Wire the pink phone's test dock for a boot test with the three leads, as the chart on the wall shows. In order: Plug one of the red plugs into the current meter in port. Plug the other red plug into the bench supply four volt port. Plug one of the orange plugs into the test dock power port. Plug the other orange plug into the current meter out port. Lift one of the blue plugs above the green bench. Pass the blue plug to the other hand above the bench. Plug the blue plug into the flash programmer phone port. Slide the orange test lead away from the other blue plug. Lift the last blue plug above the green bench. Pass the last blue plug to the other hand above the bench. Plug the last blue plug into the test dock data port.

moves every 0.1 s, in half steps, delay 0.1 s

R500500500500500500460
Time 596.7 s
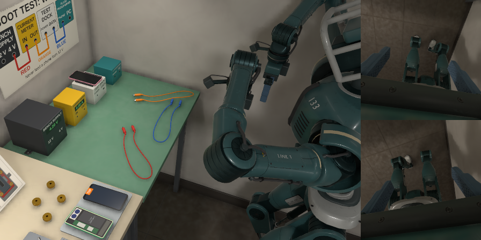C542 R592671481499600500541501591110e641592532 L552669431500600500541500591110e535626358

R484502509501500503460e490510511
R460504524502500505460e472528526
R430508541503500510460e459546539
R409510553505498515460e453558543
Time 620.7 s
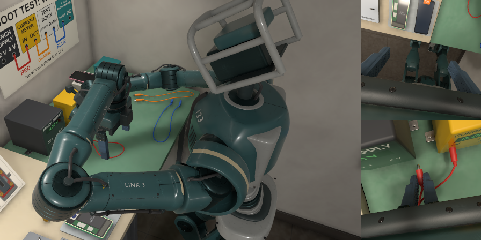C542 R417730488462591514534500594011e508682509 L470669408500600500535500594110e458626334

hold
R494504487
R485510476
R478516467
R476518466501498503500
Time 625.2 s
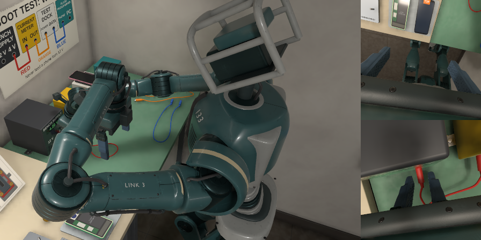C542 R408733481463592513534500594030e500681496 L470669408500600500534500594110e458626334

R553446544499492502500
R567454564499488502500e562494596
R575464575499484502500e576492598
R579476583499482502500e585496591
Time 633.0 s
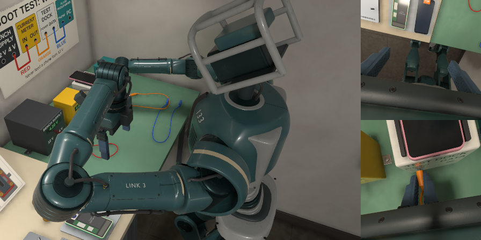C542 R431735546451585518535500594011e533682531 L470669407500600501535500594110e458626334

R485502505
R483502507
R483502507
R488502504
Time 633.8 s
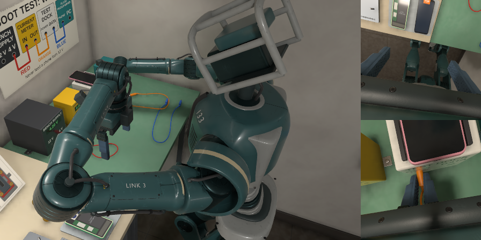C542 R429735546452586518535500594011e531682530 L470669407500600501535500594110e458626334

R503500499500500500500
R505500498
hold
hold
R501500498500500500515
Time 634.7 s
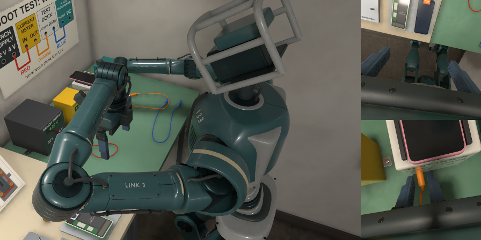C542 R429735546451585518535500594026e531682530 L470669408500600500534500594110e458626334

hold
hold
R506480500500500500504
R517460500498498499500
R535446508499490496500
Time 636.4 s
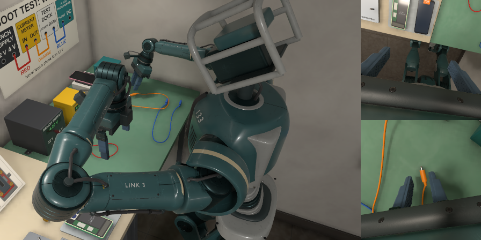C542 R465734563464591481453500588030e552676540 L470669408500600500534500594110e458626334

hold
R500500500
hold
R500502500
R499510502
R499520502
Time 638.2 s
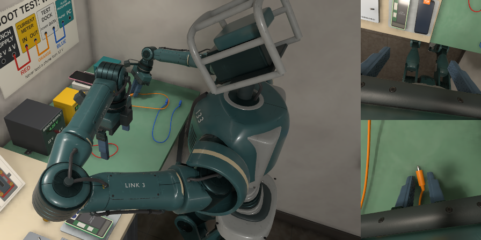C542 R464744564464591481452500588020e549680538 L470669408500600500534500594110e458626334

hold
hold
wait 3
R498478495501500498500e502484507
R491456488501504498500
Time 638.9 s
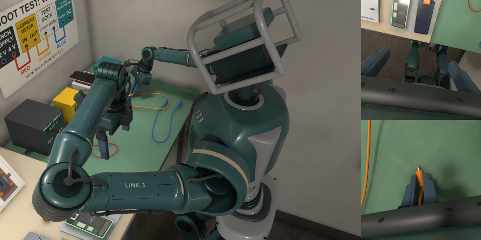C542 R464744564464591481452500588011e549680538 L470669408500600500534500594110e458626334

R479440469501518498500
R467440448501534496500
R451446428501546496500
R442458416501554496500
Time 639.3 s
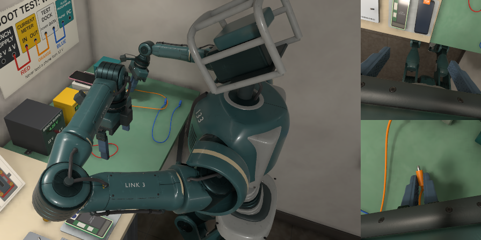C542 R460733557464592486464500593011e551675540 L470669408500600500534500594110e458626334

R434472411503558499500
R429482412502560501500
R430494421501554503500e433510472
R435504433501548504500e433510468
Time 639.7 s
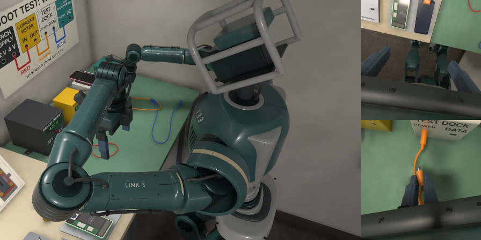C542 R447726539463593501504500600011e543676538 L470669408500600500534500594110e458626334

R442512452501538504500
R450516468501528504500
R463514485501516503500
R476512496
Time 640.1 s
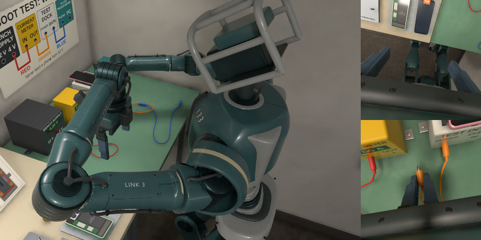C542 R434728528463592512532500595011e530678531 L470669408500600500534500594110e458626334

R489508500
hold
hold
hold
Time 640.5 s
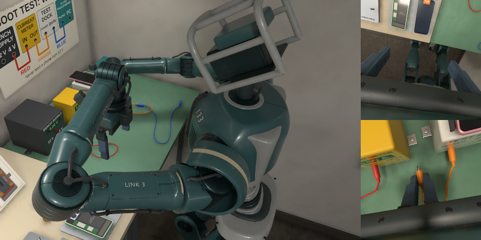C542 R431730527463592513534500594011e527679528 L470669408500600500535500594110e458626334

hold
R491504488
R483510475500502500500
R476514466
R471516467500502500500
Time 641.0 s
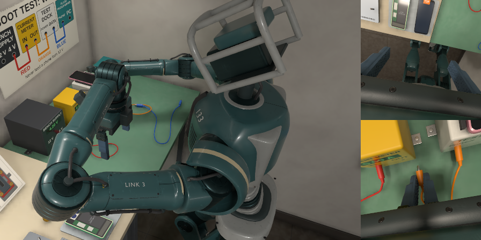C542 R429731524463592514535500594011e525680527 L470669408500600500534500594110e458626334

R473514476
R479512486
R487508495
R489506500
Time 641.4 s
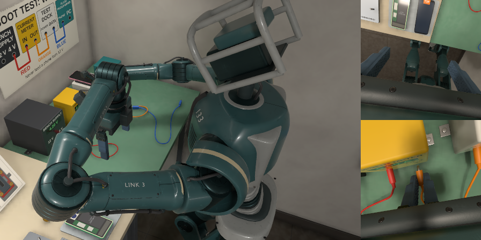C542 R424734519464592514536500593011e519681522 L470669408500600500534500594110e458626334

R490504503
R491506501
R494504500
hold
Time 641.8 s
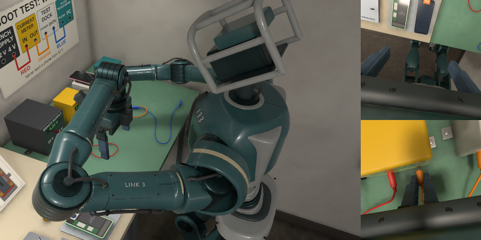C542 R422735519464592514536500593011e517681520 L470669408500600500535500594110e458626334

hold
hold
hold
R497502501499500502500
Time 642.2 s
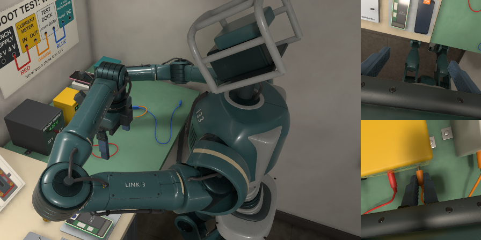C542 R422735519463592514536500593011e517681520 L470669408500600500535500594110e458626334

R495502502501500504500
R492502504
R490500503
R488500504
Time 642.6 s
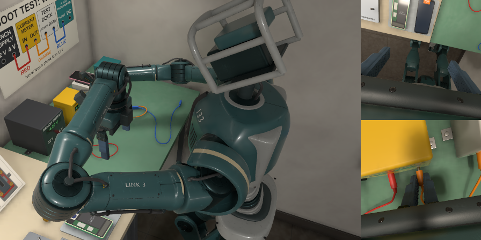C542 R422735520462592514536500593011e518681520 L470669407500600501534500594110e458626334

R488500504
R487500506
R485502505
R485502505
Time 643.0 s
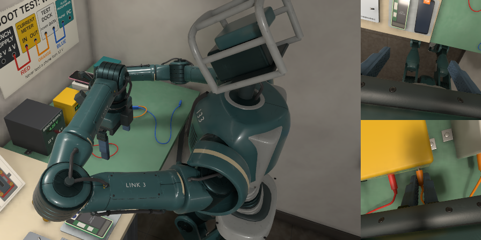C542 R421735520463592514536500593011e517681519 L470669407500600501535500594110e458626334

R485500505
R488500504
hold
hold
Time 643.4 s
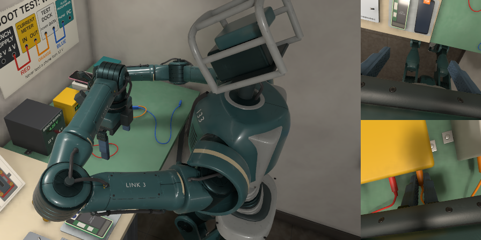C542 R420735520463592514536500593011e516681518 L470669407500600501535500594110e458626334

R490500503
R497500501501500503500
R503500499500500500500
R504500499
hold
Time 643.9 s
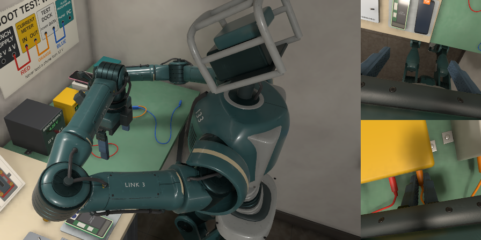C542 R420735520463592514536500593011e516681519 L470669408500600500534500594110e458626334

hold
R501500498498500499515
R500500500
hold
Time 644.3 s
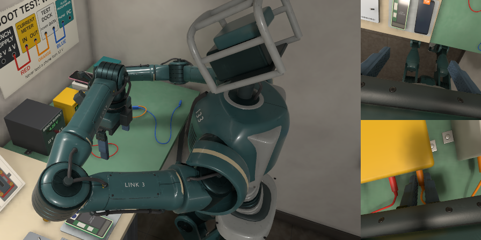C542 R420735520463592514536501593018e516681519 L470669408500600500534500594110e458626334

R498500499
hold
hold
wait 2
R510480501 L498502499
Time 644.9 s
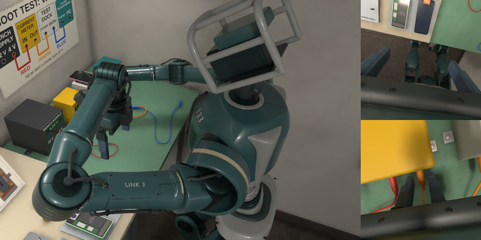C542 R420735520463592513536501593026e516681519 L470669408500600500534500594110e458626334

R525458502500502500500 L494504500
R550446509501508498500e537480545 L486510497
R573446515499516497500 L478518497499498502500
R594454522496528494500 L468524495501496504500
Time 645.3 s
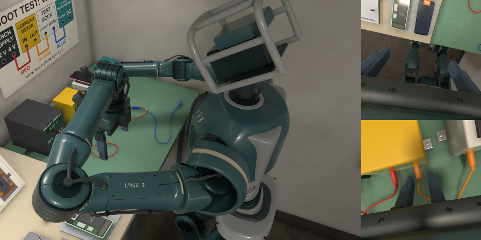C542 R426728521463592514538501593026e521679524 L468670407500600501534500594110e458627333

R606464529494538494500 L463528496502496507500
R614476531496544492500 L460530494501496509500
R618482533498546493500 L458532494501494509500
R619490535498548495500 L458532494503494510500
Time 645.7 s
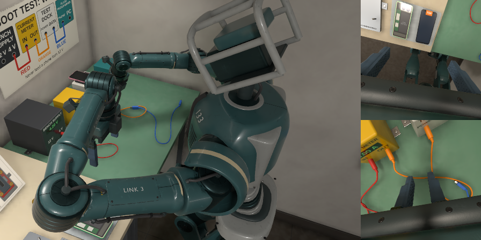C542 R447720526471594520560501580026e536676535 L461676406496600501532500595110e458631331

R618496537499550496500e582480531 L458532494503494510500
R618502537499550496500 L456532493502494511500
R619506535501550496500 L456532493500494511500
R617512535503552497500 L456532493502492511500
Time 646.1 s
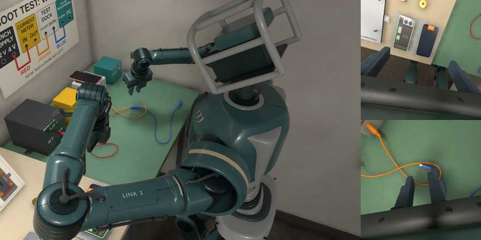C542 R469718533480594527581500558026e554673541 L452682405490599502528501596110e458635328

R616516536505552498500 L456532493503492510500e502512488
R616520538507554498500 L458532494503492510500e501512490
R613526535508554501500 L457530496502494511500e501512492
R601532531510550501500 L461530495502494511500e501510496
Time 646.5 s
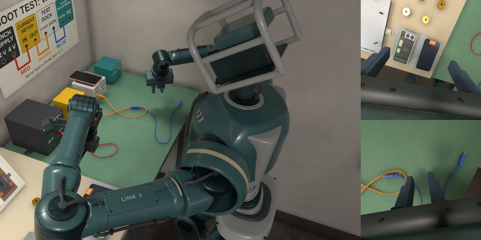C542 R497722541495594535598498519026e572666543 L442690403481598503522501598110e458638326

R588534528510546501500 L466526494502494511500e502508494
R569538522508538501500 L473518497503494510500e500512494
R550538515508530501500 L482512498504494508500e501512492
R528534510506520500500 L490508499502496505500e501502496
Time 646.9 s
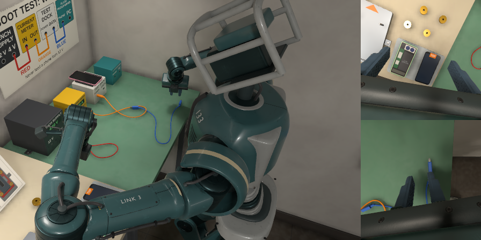C542 R516729547507591540599499485026e583660543 L434695402474596504517501598110e458640325

R513526505504510501500 L496504499501498503500e501502496
R504514501 L497500501
hold
L500500500
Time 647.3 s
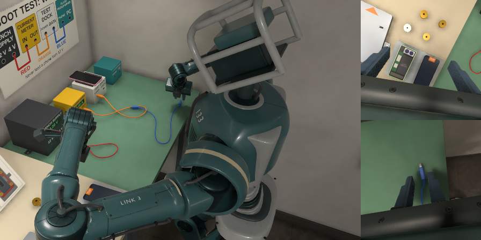C542 R520735549510590542597500476026e583661543 L433696402471596505515500599110e458641325

hold
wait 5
R500510500 L502500501
R500520500500498500500
R502532501
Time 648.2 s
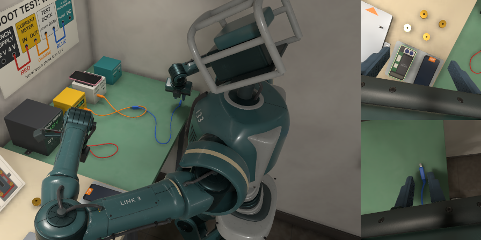C542 R520736549510590542597500476026e583661543 L433696402471596505515500599110e458641325

R502536501
R502532501
R500526500
R501518498
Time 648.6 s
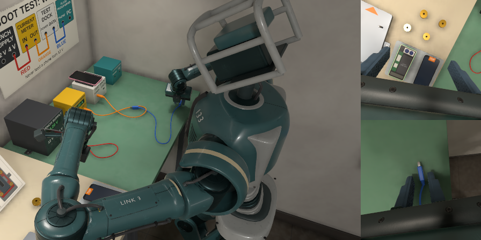C542 R520742549510590542597500477026e582664542 L433696402471596505515500599110e458641325

R500512500
hold
R500502500
hold
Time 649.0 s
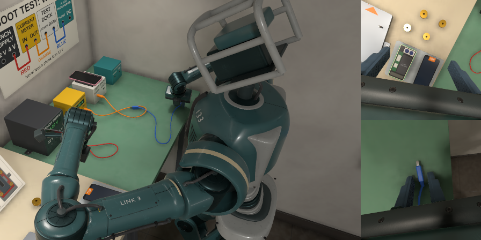C542 R520745549510590542597500477026e581665542 L433696402471596505515500599110e458641325

hold
R500500500500500500474
hold
hold
hold
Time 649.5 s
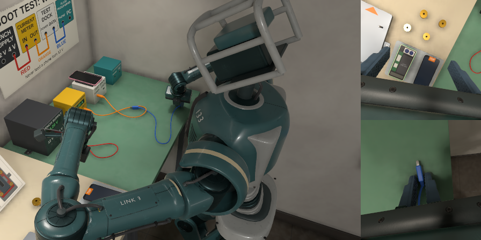C542 R520745549510590542597500477016e581665542 L433696402471596505515500599110e458641325

hold
hold
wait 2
R499488497 L499500502505488498460
R494476494498498499500 L500498506511474493460
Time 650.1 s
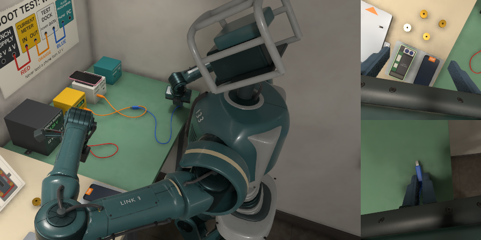C542 R520745549510590542597500477008e581665542 L433696402471596505514499599110e458641325

R484468486497490497500 L504498514517458489460
R476466479495480496500 L507498523522448486460
R468464470494470494500 L507498534523440483460
R460464463494464494500 L509498541522436480460
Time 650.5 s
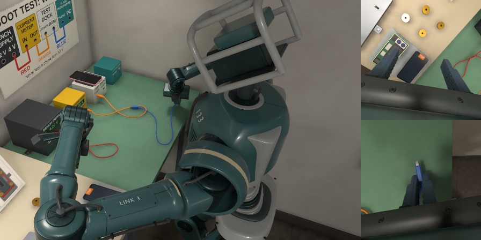C542 R516738545507591541599498487008e581664543 L434696406478597509481486597076e457642326

R456468457494458494500 L511498546522432478460e488498530
R452470456494456492500 L512496551521432476465
R452470456494456492500 L511496553519432475500
R451474453494456492500 L513498553517432474500
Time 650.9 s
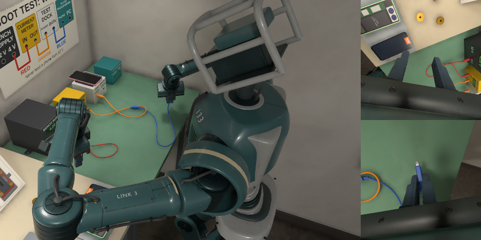C542 R508732537501592539599493514008e577667543 L436695415487598515440480577044e455643332

R449476452496454494500 L512498555514432473500
R448476450498452495500e456512499 L512496557512432470500
R448476450498452495500 L514498558511432470500
R446478449498452495500 L514498558511432470500
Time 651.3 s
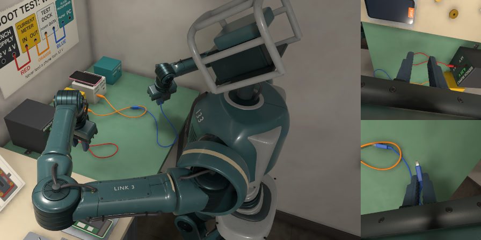C542 R496725525491593535585489551008e568671543 L439695428499597523405492530027e452644340

R448480450499452496500 L515498560509434469500e492498542
R447480452502452494500 L514500562505434468500e492498546
R447480452501452496500 L512500562504434465500
R448482450501452496500 L512500562502434465500
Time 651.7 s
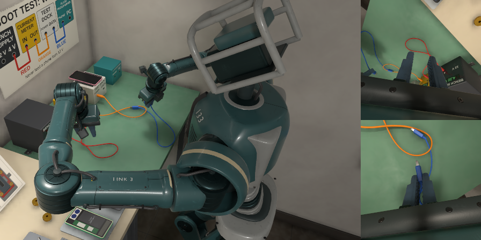C542 R484721515483594531561486578008e557674541 L442694442509595529403515481027e450644350

R449482451503452497500 L514502562500436464500
R451484453505450498500 L516502563498436463500
R450484455506450500500 L514504562497436461500
R452484456506452500500 L514504562495438460500
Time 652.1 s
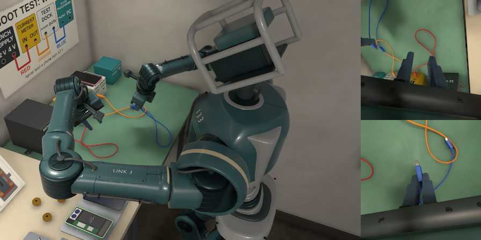C542 R473717504474593526529482594008e546675539 L446695455520591536430538440027e449647360

R454486456509452499500 L514506562491438459500
R456488457509452499500 L514508562489440458500
R461488461510454501500 L514512562489440458500
R465490467510454501500 L515514560487442457500
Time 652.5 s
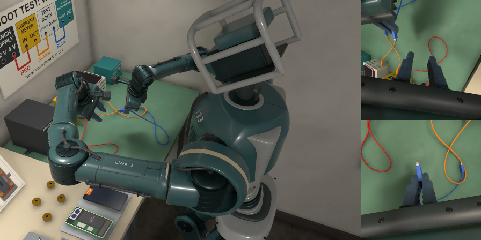C542 R464714495466592521494475597008e537675535 L449696468530586541478548415027e450649371

R471490473510458501500 L514516556487448459500
R479494480508464501500 L512518551487454464500
R489498490506474502500 L509520541488462468500
R495498496504484501500e501492503 L507518530490470475500
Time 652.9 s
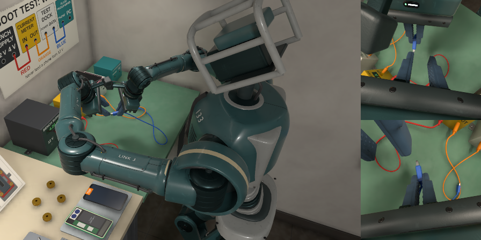C542 R458712490460590517467468589008e533674534 L452700480538580545524539411027e452653381

L505520521494482487500
L505518517
L501512509
L501506503
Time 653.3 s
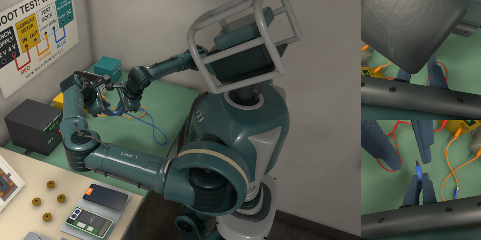C542 R458712489458589516463467587008e533673534 L453704484540579547537533413027e454656386

hold
hold
L501508504
L500520511
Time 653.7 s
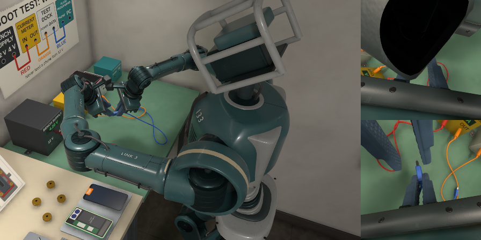C542 R458712489458589516463467587008e533673534 L453704484540579547536533413027e454656387

L501532515500502500500
L500536517
L501532515
L500526511
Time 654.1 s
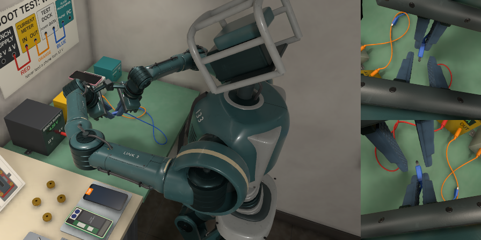C542 R458712490459590516464467587008e533673534 L453711487540579546536533413027e456660391

L501518509
L500512506
hold
hold
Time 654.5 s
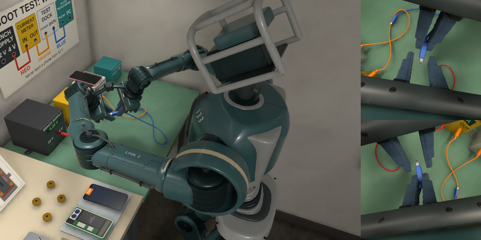C542 R458712490459590516464467587008e533673534 L453715489540579546536533413027e457662393

L500500500
hold
L500500500502500501473
hold
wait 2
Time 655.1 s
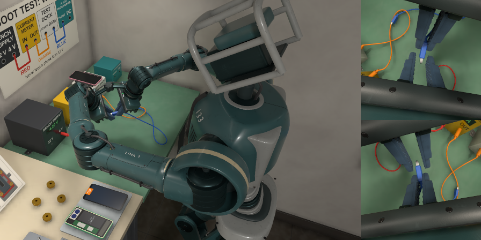C542 R458712489459589516463467587008e533673534 L453715489540579547536534413016e457662393

hold
hold
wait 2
R500500500500500500518
hold
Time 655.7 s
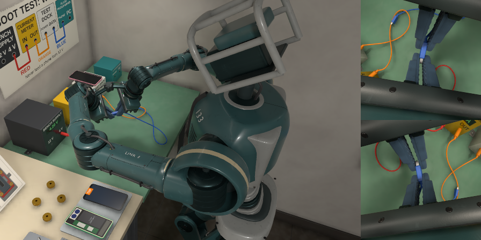C542 R458712490459589516464467587008e533673534 L453715489540579547536534413008e457662393

hold
hold
hold
hold
R505480498500500500507
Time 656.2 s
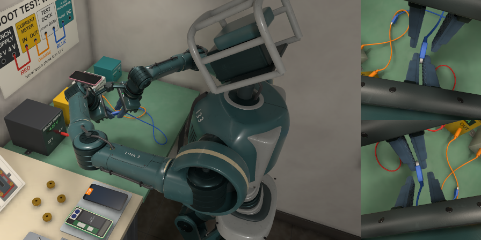C542 R458712489459589516464467587026e533673534 L453715489540579547536534413008e457662393

R509456499498500499500
R505438515487502495500 L499498508510500501500
R500432532474504489500 L498496518524498504500
R494442549465506484500 L495496532542496508500
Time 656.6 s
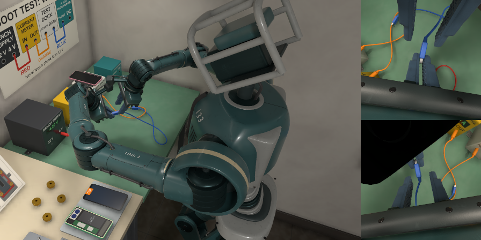C542 R459704490460591513463471588033e534670535 L453714490540578549535536414008e457663393

R487458555460508482500 L496494543556494511500
R483476554458508481500 L495492549563492514500
R485490550460508482500 L494490549565490514500
R487506542466508482500 L494490542561488515500
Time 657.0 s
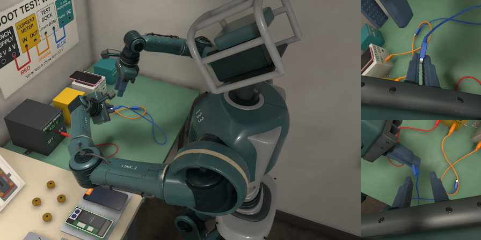C542 R457694501471595488466502594033e538666538 L452713498532557575534567434008e456673385

R490516535470506483500 L494492534552486516500
R494528523476504485500 L497496522540488514500
R497538514481504487500 L499498515528490510500
R501536503490502492500 L500498506515494505500
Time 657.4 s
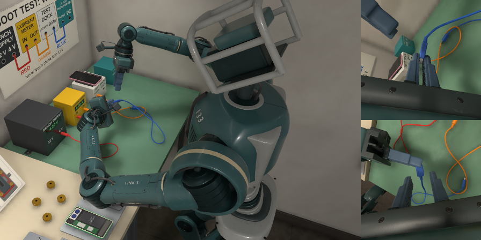C542 R455697509482593467472528592033e536668537 L451712506520528594529590467008e463690382

R503524497497502497500
R503512497
R500504500 L500502500
hold
